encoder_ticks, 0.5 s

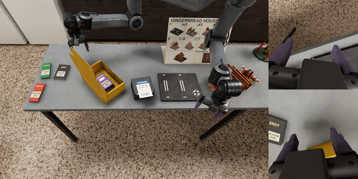R joints -7 -7 40 113 -2 -103 82, 299 -454 974, 0 0 -100, -87 49 0, 78. L joints -21 -2 17 122 19 -102 -35, 283 366 976, 0 0 -100, 0 -100 0, 94. Torso joints 627. Base. Camera 775 211 1678, -48 -26 -83, -52 85 3
1969,1971,2498,3334,2023,871,2976,78,1814,2023,2242,3437,2264,883,1646,94,627,0,0,2048

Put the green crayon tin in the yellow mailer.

2099,2103,2521,3150,2071,870,2998,78,1814,2024,2242,3436,2264,883,1646,94,627,0,0,2048
